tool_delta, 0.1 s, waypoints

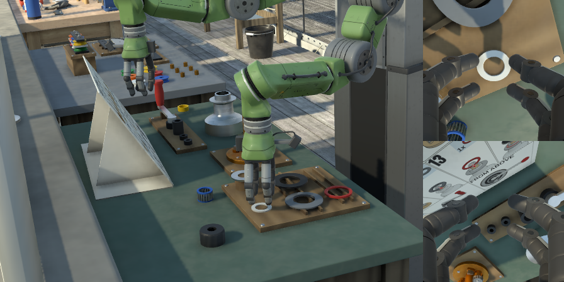R -235 514 1882, 0 100 0, 25 0 97, 30, tips 18 -23 147, 18 23 147, -18 23 147, -18 -23 147. L 63 641 1397, 0 100 0, -19 0 -98, 30, tips 18 23 146, 18 -23 146, -18 -23 146, -18 24 146. Base. Camera 686, -3 34 94, 100 7 0

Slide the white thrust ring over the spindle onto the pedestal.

R500500500500500502501t500500500i500500500m500500500r500500500 L498500508501500499501t500500500m500499500r500500500 B500500500
